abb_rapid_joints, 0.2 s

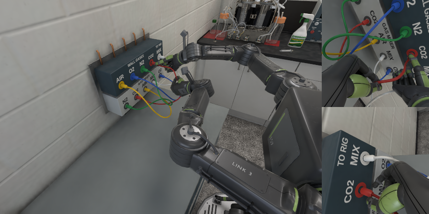R joints 90 67 -79 104 45 -71 173, 618 -388 278, 93 26 -27, 5 -81 -59, 12, tips 15 28 124, 15 66 125, 6 44 70, -10 41 63, -22 39 58. L joints 92 -15 -95 78 -149 56 18, 494 -329 245, 33 -94 -8, -73 -30 61, 0, tips 15 -44 125, 18 -52 126, 7 -45 63, -11 -43 56, -22 -42 51. Torso joints 418. Base. Camera 306 371 694, 28 -69 -66, -94 -35 -4
T_ROB_R: MoveAbsJ [90.0,66.5,-79.4,104.0,45.1,-70.7,173.4], vmax, fine, tool0;
T_ROB_R: g_MoveTo 12.0;
T_ROB_R: Set_thumb [14.8,27.6,124.1];
T_ROB_R: Set_index [14.9,65.6,125.2];
T_ROB_R: Set_middle [6.3,43.8,70.3];
T_ROB_R: Set_ring [-10.2,41.3,63.3];
T_ROB_R: Set_little [-21.9,39.4,57.9];
T_ROB_L: MoveAbsJ [92.4,-15.3,-94.8,78.4,-149.3,55.9,17.5], vmax, fine, tool0;
T_ROB_L: g_MoveTo 0.0;
T_ROB_L: Set_thumb [14.8,-43.6,125.2];
T_ROB_L: Set_index [17.6,-52.4,125.9];
T_ROB_L: Set_middle [6.6,-45.1,62.7];
T_ROB_L: Set_ring [-10.5,-43.3,55.6];
T_ROB_L: Set_little [-22.0,-41.6,50.6];
Set_torso [418.3];
Set_base [0.0,0.0,0.0];

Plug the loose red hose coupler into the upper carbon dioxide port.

T_ROB_R: MoveAbsJ [90.0,66.4,-79.5,103.8,45.1,-70.6,173.4], vmax, fine, tool0;
T_ROB_R: g_MoveTo 8.7;
T_ROB_R: Set_thumb [14.8,30.6,124.1];
T_ROB_R: Set_index [14.9,62.6,125.2];
T_ROB_R: Set_middle [6.6,43.9,73.9];
T_ROB_R: Set_ring [-10.2,40.8,65.3];
T_ROB_R: Set_little [-20.9,39.6,59.5];
T_ROB_L: MoveAbsJ [92.4,-15.4,-94.8,78.3,-149.3,55.8,17.5], vmax, fine, tool0;
T_ROB_L: Set_thumb [16.8,-66.2,115.8];
T_ROB_L: Set_index [20.4,-28.8,115.0];
T_ROB_L: Set_middle [6.6,-44.3,63.4];
T_ROB_L: Set_ring [-10.3,-43.0,55.5];
T_ROB_L: Set_little [-21.2,-40.8,51.3];
